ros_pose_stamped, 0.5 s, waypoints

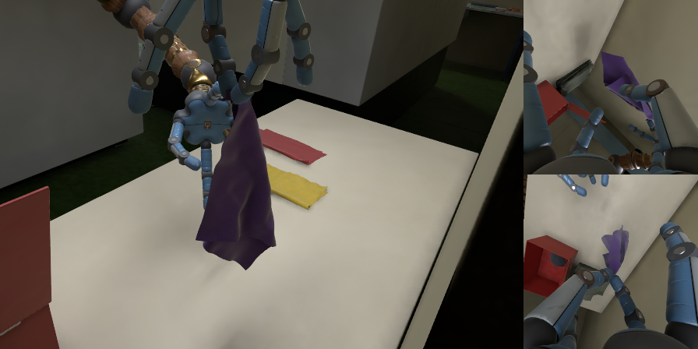R 751 118 448, 0 -1 -100, 94 -34 0, 0, tips 0 -8 180, 116 0 177, 0 10 179, -115 0 177. L 622 267 239, 68 -69 -25, 71 71 -1, 49, tips 0 34 179, 146 0 157, 0 -34 179, -146 0 157. Base. Camera 1001 -267 598, -40 77 -50, 85 51 9
right_pose: {position: {x: 0.7510, y: 0.1178, z: 0.4482}, orientation: {x: 0.819, y: 0.573, z: -0.002, w: 0.003}}
right_gripper: {position: 0.0000}
right_thumb: {thumb_x: 0.0000, thumb_y: -0.0084, thumb_z: 0.1799}
right_index: {index_x: 0.1159, index_y: -0.0001, index_z: 0.1772}
right_middle: {middle_x: 0.0001, middle_y: 0.0104, middle_z: 0.1792}
right_ring: {ring_x: -0.1154, ring_y: 0.0001, ring_z: 0.1769}
left_pose: {position: {x: 0.6218, y: 0.2668, z: 0.2391}, orientation: {x: 0.301, y: 0.730, z: -0.237, w: 0.566}}
left_gripper: {position: 0.0491}
left_thumb: {thumb_x: 0.0000, thumb_y: 0.0344, thumb_z: 0.1787}
left_index: {index_x: 0.1456, index_y: 0.0000, index_z: 0.1573}
left_middle: {middle_x: 0.0000, middle_y: -0.0343, middle_z: 0.1790}
left_ring: {ring_x: -0.1461, ring_y: 0.0000, ring_z: 0.1574}
base: {forward: 0.0000, left: 0.0000, turn_left: 0.000}

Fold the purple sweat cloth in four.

right_pose: {position: {x: 0.7510, y: 0.1178, z: 0.4485}, orientation: {x: 0.819, y: 0.573, z: -0.002, w: 0.003}}
right_thumb: {thumb_x: 0.0000, thumb_y: 0.0144, thumb_z: 0.1645}
right_index: {index_x: 0.1165, index_y: -0.0001, index_z: 0.1766}
right_middle: {middle_x: 0.0000, middle_y: -0.0221, middle_z: 0.1563}
right_ring: {ring_x: -0.1153, ring_y: 0.0001, ring_z: 0.1770}
left_pose: {position: {x: 0.6218, y: 0.2667, z: 0.2393}, orientation: {x: 0.302, y: 0.730, z: -0.237, w: 0.566}}
left_gripper: {position: 0.0504}
left_thumb: {thumb_x: 0.0000, thumb_y: 0.0349, thumb_z: 0.1791}
left_index: {index_x: 0.1457, index_y: 0.0000, index_z: 0.1572}
left_middle: {middle_x: 0.0001, middle_y: -0.0346, middle_z: 0.1791}
left_ring: {ring_x: -0.1453, ring_y: 0.0000, ring_z: 0.1576}
